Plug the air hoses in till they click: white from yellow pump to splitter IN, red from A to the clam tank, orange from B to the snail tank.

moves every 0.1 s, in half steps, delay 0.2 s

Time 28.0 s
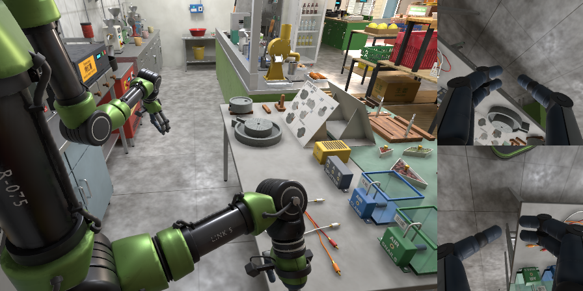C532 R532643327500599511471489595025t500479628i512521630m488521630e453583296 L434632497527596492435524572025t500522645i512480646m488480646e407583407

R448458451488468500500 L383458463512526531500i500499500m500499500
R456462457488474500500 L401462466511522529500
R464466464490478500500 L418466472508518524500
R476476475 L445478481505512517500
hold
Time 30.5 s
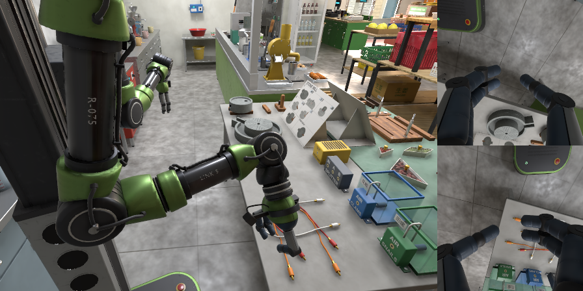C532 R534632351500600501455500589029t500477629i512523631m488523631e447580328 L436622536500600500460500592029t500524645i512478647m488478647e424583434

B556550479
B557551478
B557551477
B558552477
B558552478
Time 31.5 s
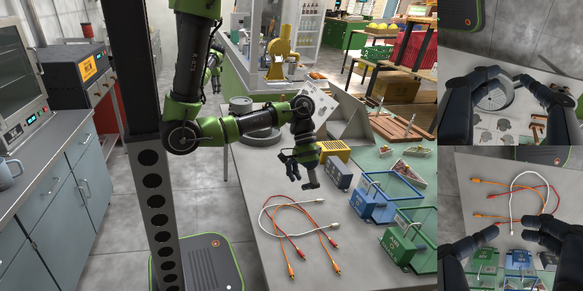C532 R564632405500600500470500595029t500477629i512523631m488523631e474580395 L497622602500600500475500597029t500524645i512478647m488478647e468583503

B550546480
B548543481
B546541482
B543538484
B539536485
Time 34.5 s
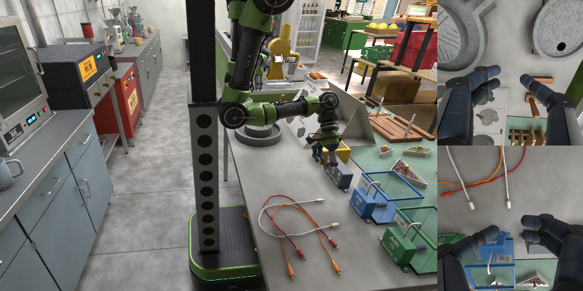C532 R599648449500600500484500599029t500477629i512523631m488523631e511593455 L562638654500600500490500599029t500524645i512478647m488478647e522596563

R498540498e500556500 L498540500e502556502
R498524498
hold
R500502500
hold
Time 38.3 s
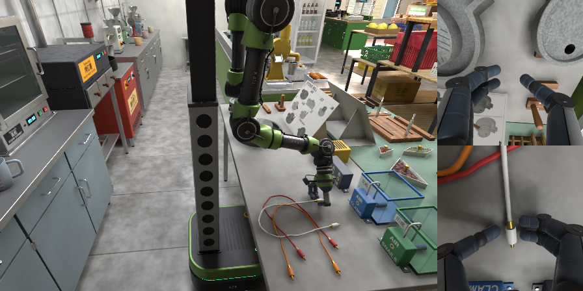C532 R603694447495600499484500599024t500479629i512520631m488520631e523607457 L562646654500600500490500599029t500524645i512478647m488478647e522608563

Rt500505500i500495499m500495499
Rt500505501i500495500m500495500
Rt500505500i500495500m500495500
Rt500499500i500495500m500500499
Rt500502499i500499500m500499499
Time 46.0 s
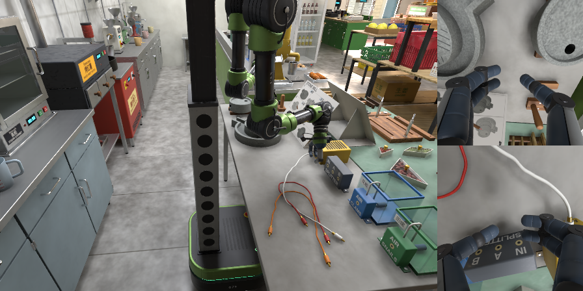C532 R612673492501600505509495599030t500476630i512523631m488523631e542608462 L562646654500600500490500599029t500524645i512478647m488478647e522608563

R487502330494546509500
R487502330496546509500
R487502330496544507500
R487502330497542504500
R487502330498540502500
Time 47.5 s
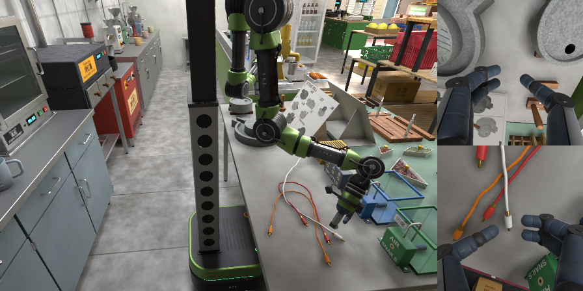C532 R605681404497600506575499566030t500476630i512523631m488523631e546607454 L562646654500600500490500599029t500524645i512478647m488478647e522608563

hold
hold
R500512500t500503500i500497500m500498500
R500528500500502502500t500503498i500497499m500498499
R500546500t500502500m500498500
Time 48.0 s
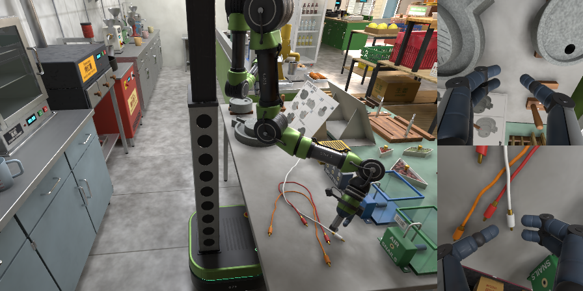C532 R605682403497600505575499566030t500476630i512523631m488523631e546607453 L562646654500600500490500599029t500524645i512478647m488478647e522608563

R500558500t500501500i500499500
R498556500
R498546500498502500500
R498530500
hold
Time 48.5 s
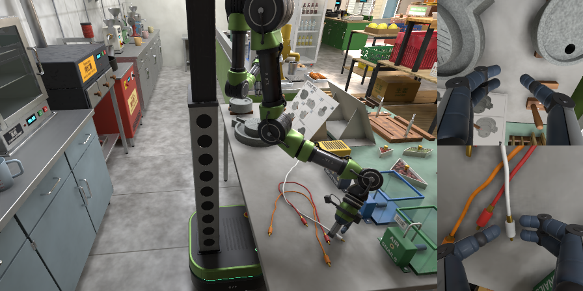C532 R605691403496600505576500565025t500478630i512521631m488521631e550607451 L562646654500600500490500599029t500524645i512478647m488478647e522608563

hold
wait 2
Rt500505500i500495500m500495500
hold
Rt500505500i500495500m500495500
Rt500505500i500495500m500495500
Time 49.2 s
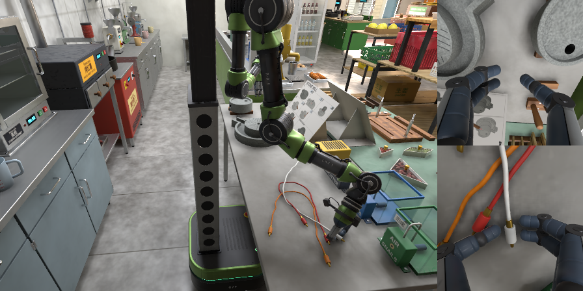C532 R605694403496600504577501564023t500479630i512520631m488520631e551606451 L562646654500600500490500599029t500524645i512478647m488478647e522608563

Rt500505500i500495500m500495500
Rt500505500i500495500m500495500
Rt500499500i500495500m500500499
Rt500504497i500497498m500497498
Rt500512491i500491494m500490494
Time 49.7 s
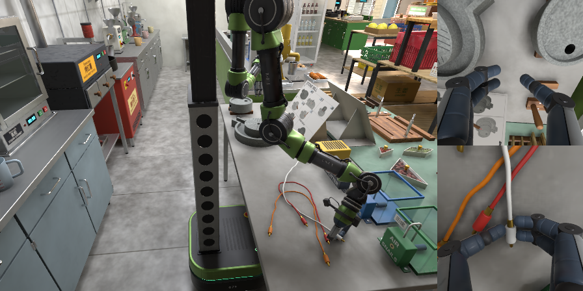C532 R605694403496600504576501564010t500486630i512513631m488514631e551606451 L562646654500600500490500599029t500524645i512478647m488478647e522608563

Rt500520485i500487491m500485491
R500488502t500521484i500485490m500483490
R499468506t500519486
R501438515500498500500
R500408529500496500500t500517488
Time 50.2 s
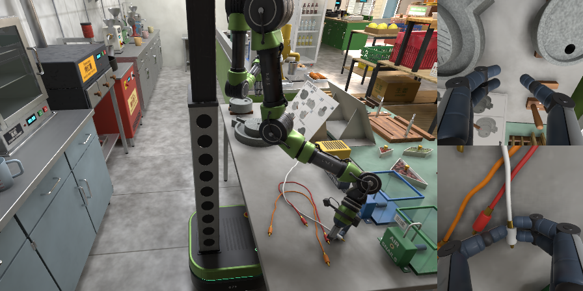C532 R605694403496600504577501564006t500489627i512511630m488514630e551607451 L562646654500600500490500599029t500524645i512478647m488478647e522608563

R503402560500488500500
R503422600500474500500
R503452637500462500500
R503480660500452498500
R504494668500448498500
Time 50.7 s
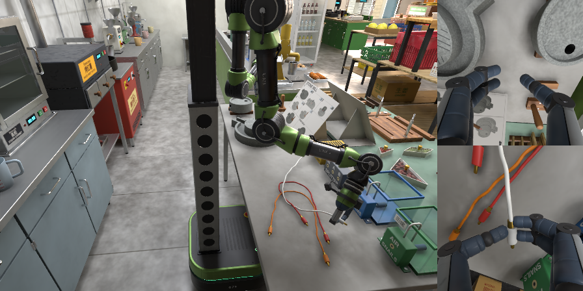C532 R606679411496600503573501568006t500489626i512511630m488514630e544608456 L562646654500600500490500599029t500524645i512478647m488478647e522608563

R503502670500448498500
R503504670500448498500
R503504670502448498500
R505504672503448496500
R505504672503448496500
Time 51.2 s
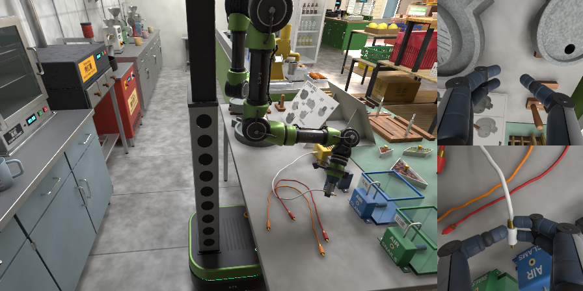C532 R607677443496600500546502589006t500489626i512511630m488514630e533608459 L562647654500600500490500599029t500524645i512478647m488478647e522608563

R505504672503446496500
R505504672502446498500
R511512661502450498500
R523528643504458499500
R532540608504468499500
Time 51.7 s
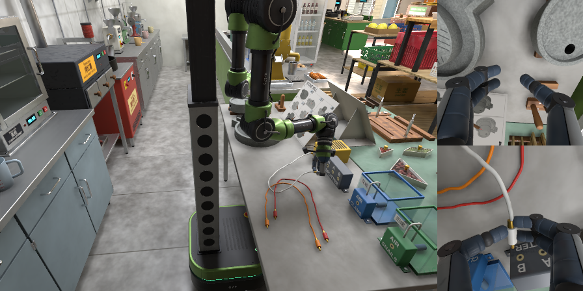C532 R609677477498600499512501599006t500489626i512511630m488514630e536608458 L562647654500600500490500599029t500524645i512478647m488478647e522608563

R537544569
R530536532502490500500
R518522512
hold
hold
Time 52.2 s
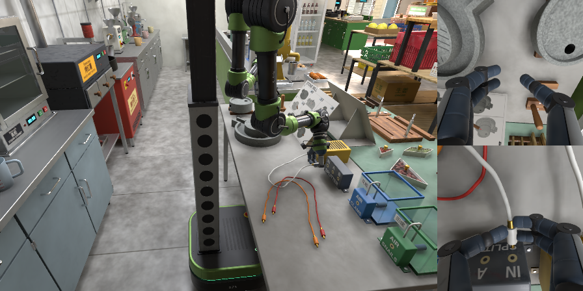C532 R615684497498600499491500600006t500489626i512511630m488514630e547607466 L562647654500600500490500599029t500524645i512478647m488478647e522608563

R500500500
hold
R502500498
R522500494500498498500
R539498489501498496500
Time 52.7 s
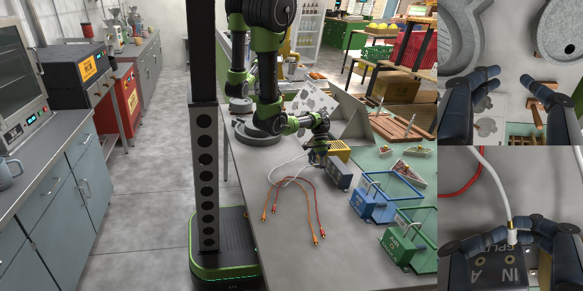C532 R616685498498600500490500600006t500489626i512511630m488514630e548607467 L562647654500600500490500599029t500524645i512478647m488478647e522608563

R543498490
R532498494
R521500498
R516498499
R518498500500500500500
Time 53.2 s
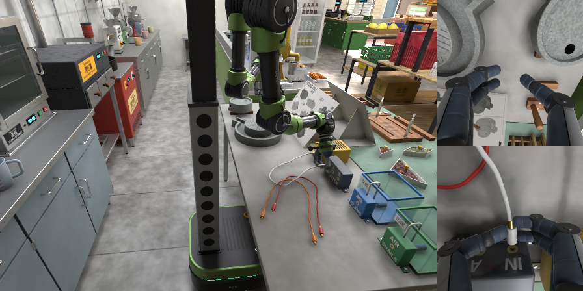C532 R622685497499600500489500599006t500489626i512511630m488514630e551606468 L562647654500600500490500599029t500524645i512478647m488478647e522608563

R524498501500500502500
R530498502
R532498502
R532496504
R524498503
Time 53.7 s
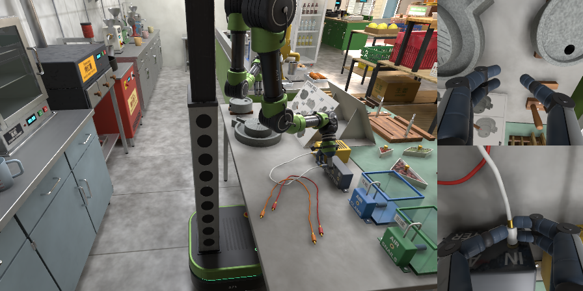C532 R625686497498600500489500599006t500489626i512511630m488514630e554605470 L562646654500600500490500599029t500524645i512478647m488478647e522608563

R510498502501500496500
R498498500
R496498499
hold
hold
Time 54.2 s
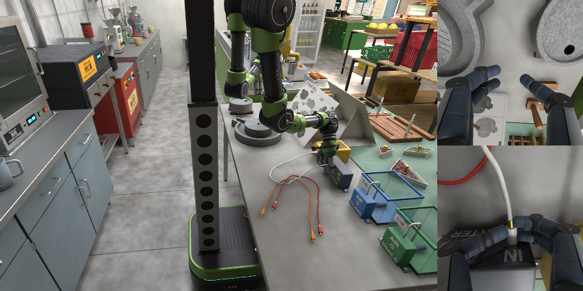C532 R626685497499600500489500599006t500489626i512511630m488514631e555605470 L562647654500600500490500599029t500524645i512478647m488478647e522608563

hold
hold
R498498500
hold
hold
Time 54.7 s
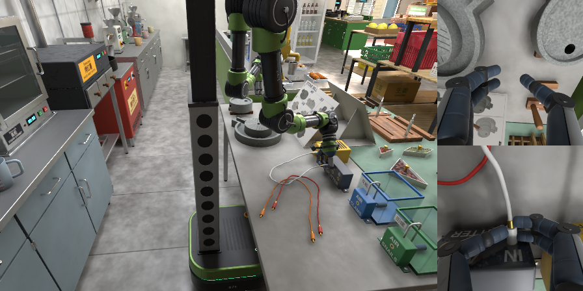C532 R625685497499600500489500599006t500489626i512511630m488514631e554606470 L562647654500600500490500599029t500524645i512478647m488478647e522608563

hold
Rt500516489i500486491m500484490
Rt500507495i500494495m500492494
Rt500494501i500505499m500503498
R500498500t500487504i500511501m500508500
Rt500486504i500512501m500509500
Ri500509501
R498500498t500496500i500504500m500503500
hold
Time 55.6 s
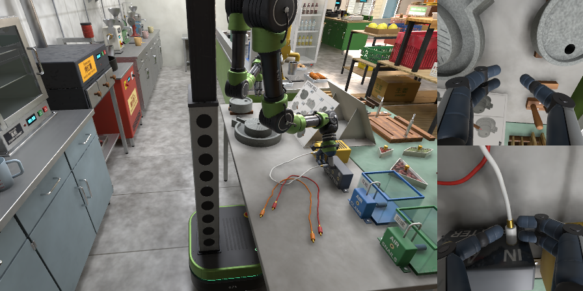C532 R626685497499600500489500599023t500479629i512519630m488520630e554606470 L562647654500600500490500599029t500524645i512478647m488478647e522608563

R496492497t500501500i500499500
R495474497
R480452496502502500500 L498498498
R453434493502508500500
R419432488505520497500
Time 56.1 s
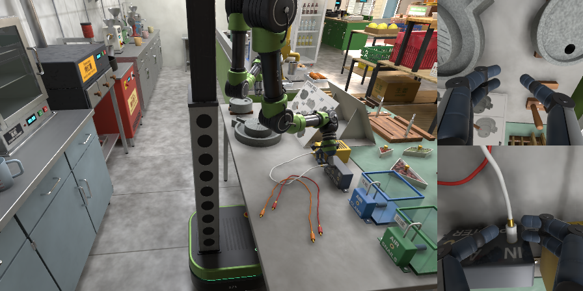C532 R625683497499600500489500599029t500476630i512523631m488523630e554606470 L562647654500600500490500599029t500524645i512478647m488478647e522608563

R394448479513542488500
R381470474522564482500
R378488470533582480500
R380498470536594483500
R384500469538606491500
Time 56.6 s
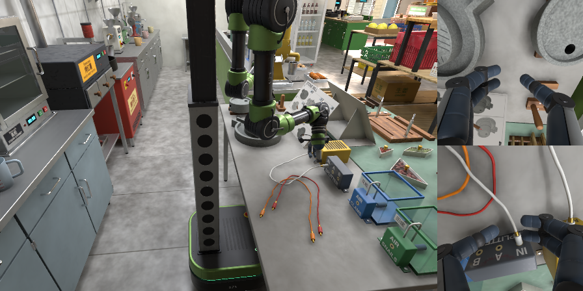C532 R609673495507600507512492599029t500476630i512522631m488523630e539608460 L562647654500600500490500599029t500524645i512478647m488478647e522608563

R385500471537614499500
R385500473533620509500
R387500474529622518500
R387502474521620527500
R389500474515616536500
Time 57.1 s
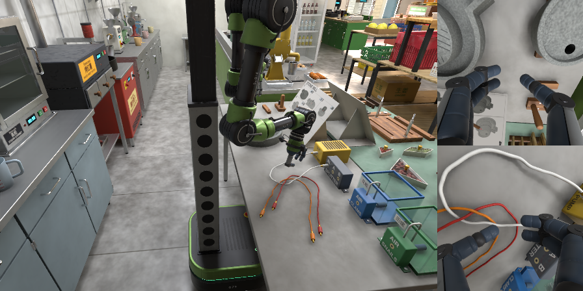C532 R586673489523595519574470560029t500476630i512522631m488523630e516605445 L562646654500600500490500599029t500524645i512478647m488478647e522608563

R391500476508608542500
R394500477504598544500
R400502478503588537500
R410502480502576529500
R428502484503562517500
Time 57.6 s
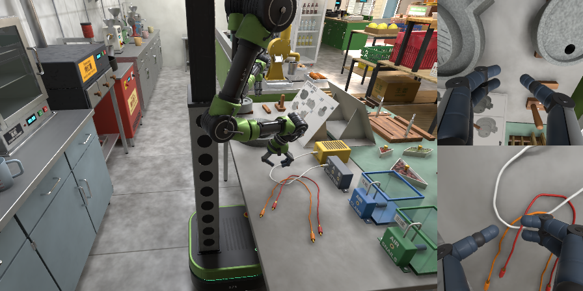C532 R564673484512598513599490489029t500476630i512522631m488523630e500599442 L562646654500600500490500599029t500524645i512478647m488478647e522608563

R449500490502544509500
R471500494502526502500
hold
hold
hold
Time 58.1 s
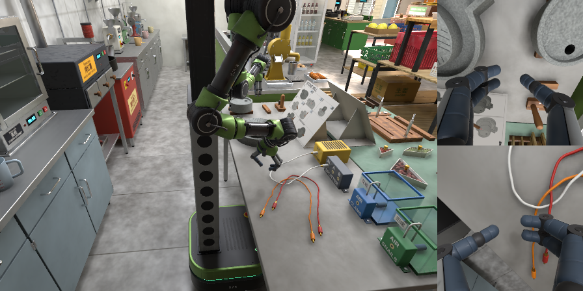C532 R552674482506599511589500455029t500476630i512522631m488523630e487592442 L562646654500600500490500599029t500524645i512478647m488478647e522608563

hold
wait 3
R500500498
hold
hold
R500500500
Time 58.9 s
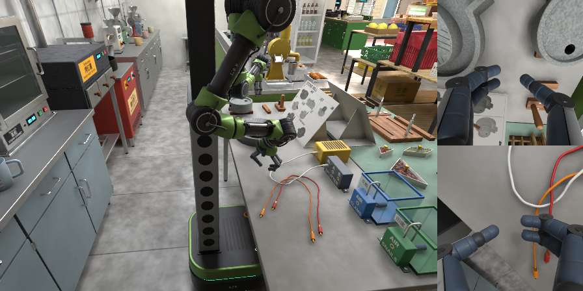C532 R552674482506599511589500454029t500476630i512522631m488523630e487592442 L562646654500600500490500599029t500524645i512478647m488478647e522608563

hold
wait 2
B500494500
B501481500
B501465500
B501452500
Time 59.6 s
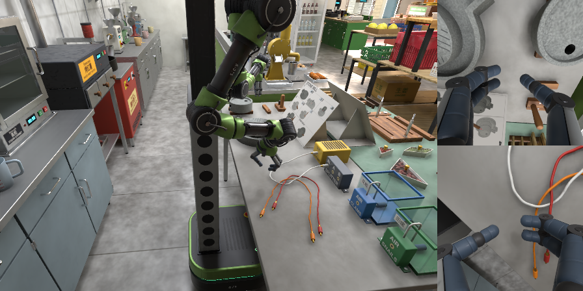C532 R552674482506599511589499454029t500476630i512522631m488523630e487592442 L562647654500600499490501599029t500524645i512478647m488478647e522608562

B500443500
B500440500
B500444499
B500453499
B500466500
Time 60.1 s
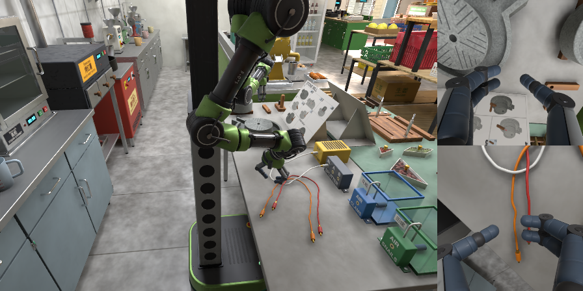C532 R555674457506599511589500454029t500476630i512522631m488523630e489592419 L565646628500600500490500599029t500524645i512478647m488478647e525608538

B501482500
hold
hold
hold
hold
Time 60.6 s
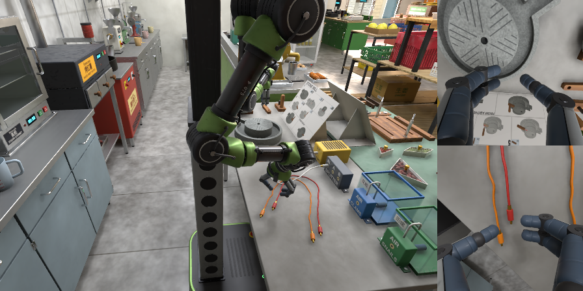C532 R557674441506599512589500454029t500476630i512522631m488523630e491592402 L567646613500600500490500599029t500524645i512478647m488478647e527608524

hold
hold
hold
hold
hold
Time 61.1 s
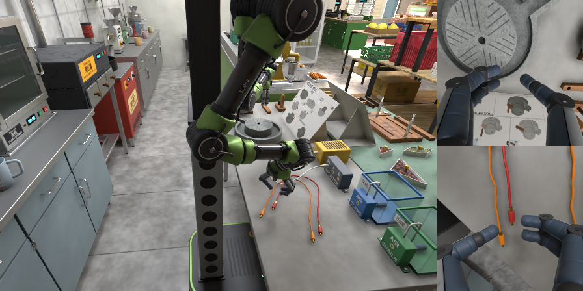C532 R557674442506599511589500454029t500476630i512522631m488523630e491592403 L567646614500600500490500599029t500524645i512478647m488478647e527608524

R500514502
R500530500t500504498i500498499m500498499
R500554498t500502500i500498500m500498500
R500570498500500502500t500504498i500497499m500498499
R502580498t500500501i500499501m500499501
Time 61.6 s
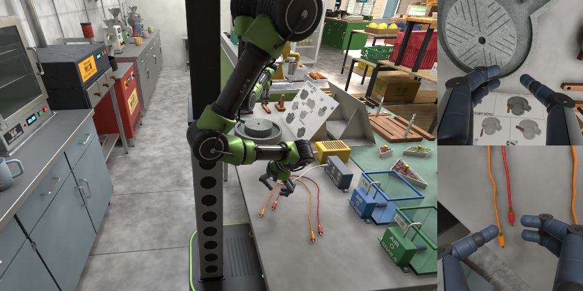C532 R557676443506599511589500454028t500477629i512522631m488523630e492592403 L567647614500600500490500599029t500524645i512478647m488478647e527608524

R502580500
R500568500
R500552500498500500500
R500532500
hold
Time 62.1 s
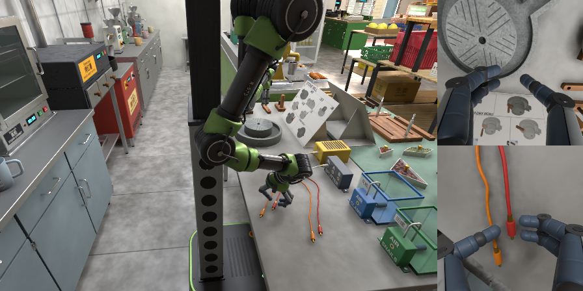C532 R557690443505599511589500454025t500478630i512520631m488521631e497596405 L567646614500600500490500599029t500524645i512478647m488478647e527608524

hold
hold
hold
Rt500505500i500494500m500495500
hold
Rt500505500m500495500
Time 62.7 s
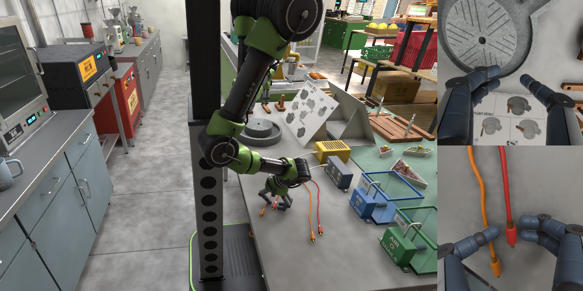C532 R557694443505599510589500454025t500478629i512520631m488521631e499596405 L567646614500600500490500599029t500524645i512478647m488478647e527608524

Rt500505500i500494499m500495500
Rt500505500i500494499m500495500
Rt500505500m500495500
Rt500501500i500499500m500499500
Rt500508495i500495497m500494496
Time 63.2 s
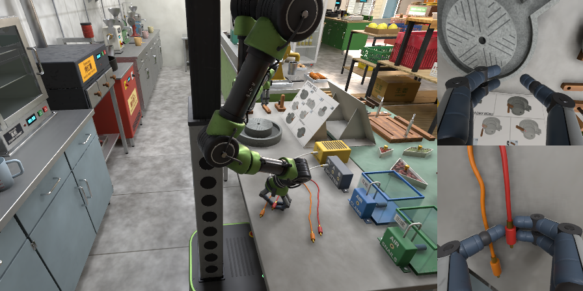C532 R557694443505599510589500454010t500486630i512512631m488514631e499596405 L567646614500600500490500599029t500524645i512478647m488478647e527608524

Rt500515489i500489493m500488493
Rt500520483i500484489m500483489
R502490500t500520485i500484490m500483490
R504472501i500484491
R509444506500496500500t500518488
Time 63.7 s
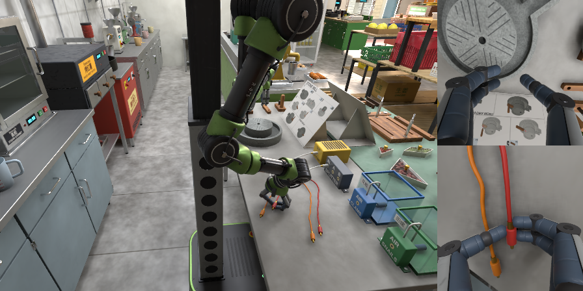C532 R557694443505599510589500454006t500488627i512511629m488513630e499597405 L567646614500600500490500599029t500524645i512478647m488478647e527608524

R516414513500494500500
R533406527498476500500
R555420543496450497500
R572446557498426491500
R579472565499414484500
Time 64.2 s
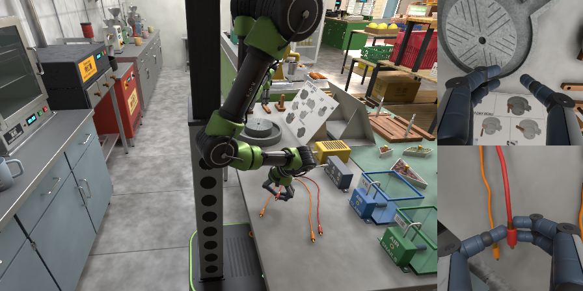C532 R561681445505599510592499460006t500489627i512511630m488513630e498596402 L567646614500600500490500599029t500524645i512478647m488478647e527608524

R581490567501410474500
R579500566504408468500
R577502564504404468500
R577502564502400470500
R577502564499396473500
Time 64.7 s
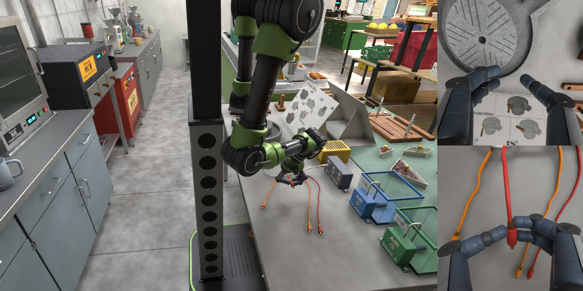C532 R577677458513598515597485517006t500489627i512511630m488513630e517603402 L567646614500600500490500599029t500524645i512478647m488478647e527608524

R579502565494392476500
R581502565489392482500
R581500567486392489500
R581502567482396498500
R583502567478402510500
